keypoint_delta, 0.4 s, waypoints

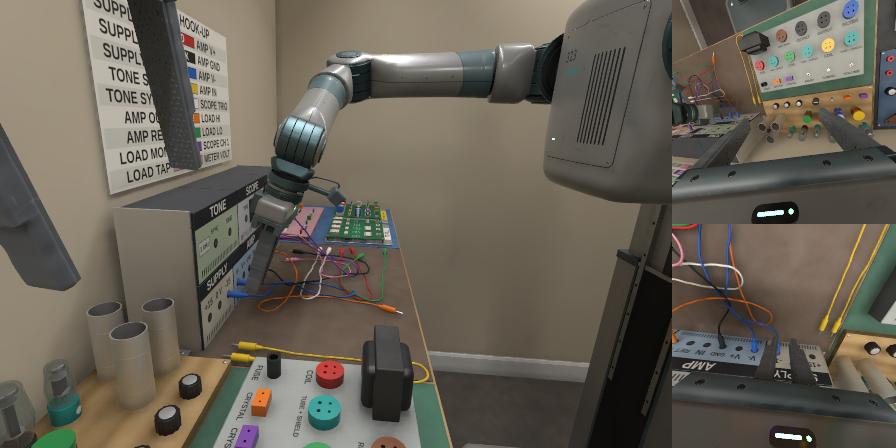R -136 283 599, -31 95 3, -11 0 -99, 21. L -135 54 236, 0 94 33, -16 33 -93, 128. Base. Camera 367, 1 28 96, 100 -3 0

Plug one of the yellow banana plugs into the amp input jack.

R527500407502501504499501504 L500500501 B500500500
